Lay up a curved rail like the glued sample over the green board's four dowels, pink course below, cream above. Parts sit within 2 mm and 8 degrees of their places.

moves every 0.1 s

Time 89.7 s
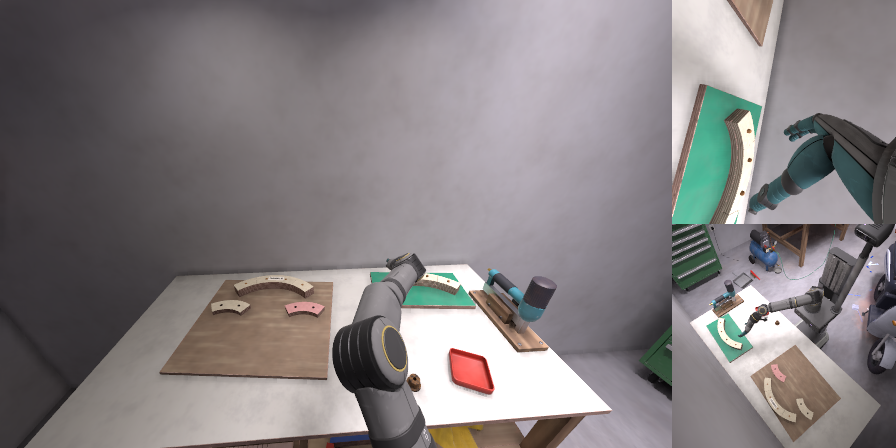C526 R565628410557571541441500581081t512489603i518589604m504589605e519579302

hold
hold
hold
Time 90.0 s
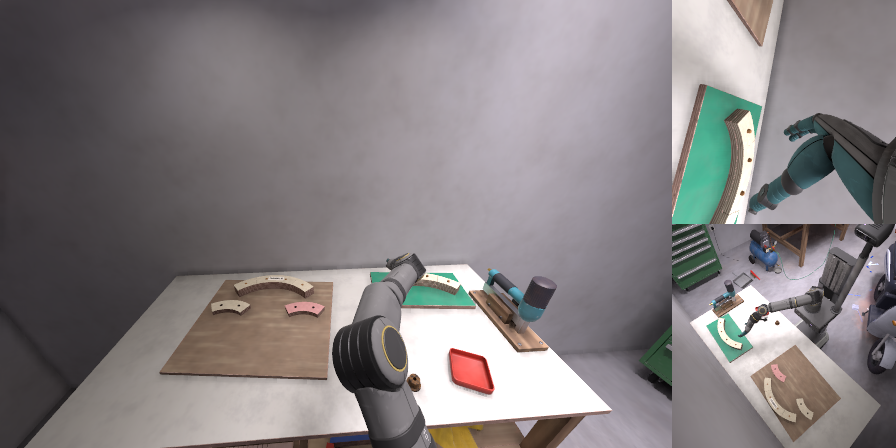C526 R565628410557571541441500581081t512489603i518589604m504589605e519579302

hold
hold
hold
hold
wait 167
done
